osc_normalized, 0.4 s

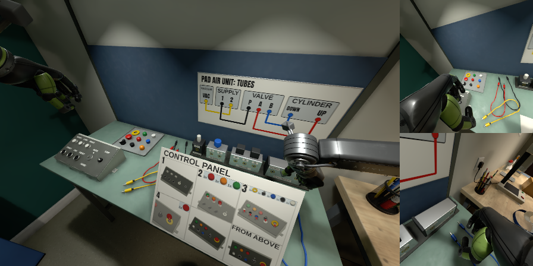R 401 -331 160, 26 6 -96, -6 -99 -8, 11, tips 17 28 105, 18 64 107, 6 43 74, -10 40 65, -21 39 59. L 443 338 413, 9 -28 -95, -94 -34 1, 21, tips 17 -22 106, 17 -72 107, 6 -44 74, -10 -40 66, -21 -39 59. Base. Head 0 37. Camera 109 1 576, 80 0 -60, 1 -100 0

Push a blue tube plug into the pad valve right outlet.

[-0.012, -0.060, -0.405, -0.132, -0.015, -0.541, 0.72, 0.000, 0.000, 0.000, 0.000, 0.000, 0.000, 0.000, 0.000, 0.000, 0.000, 0.000, 0.000, 0.000, 0.000, 0.000, 0.001, 0.006, -0.002, 0.000, 0.000, 0.000, 0.56, 0.000, 0.000, 0.000, 0.000, 0.000, 0.000, 0.000, 0.000, 0.000, 0.000, 0.000, 0.000, 0.000, 0.000, 0.000, 0.000, 0.000, 0.000, 0.000, 0.000]
